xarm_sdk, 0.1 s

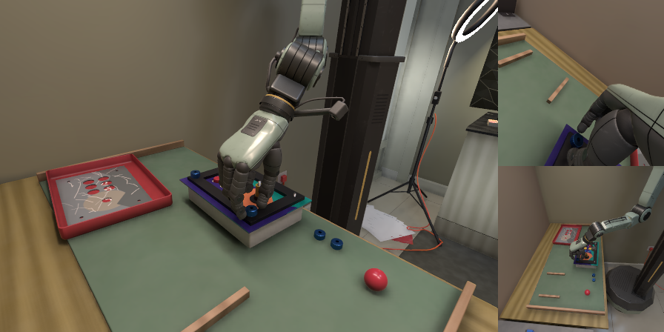R 397 451 896, 0 -1 -100, 90 44 0, 16, tips 19 31 149, 20 81 150, 8 53 88, -13 48 79. Base. Camera 525 861 1166, -26 -87 -41, -96 27 3
arm.set_servo_cartesian([396.9, 451.2, 896.2, -179.8, 0.6, 115.8])
arm.set_gripper_position(121)
arm.move_thumb(19.2, 31.4, 148.6)
arm.move_index(20.3, 81.1, 150.3)
arm.move_middle(8.1, 52.7, 88.0)
arm.move_ring(-13.2, 48.1, 79.3)
base.move(0.0, 0.0, 0.0)

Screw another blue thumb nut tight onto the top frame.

arm.set_servo_cartesian([397.2, 451.5, 895.9, -179.8, -0.1, 129.4])
arm.set_gripper_position(120)
arm.move_thumb(19.3, 31.3, 148.6)
arm.move_index(20.2, 80.8, 149.7)
arm.move_middle(8.0, 52.6, 89.6)
arm.move_ring(-13.3, 48.0, 79.4)
base.move(0.2, 0.0, 0.0)
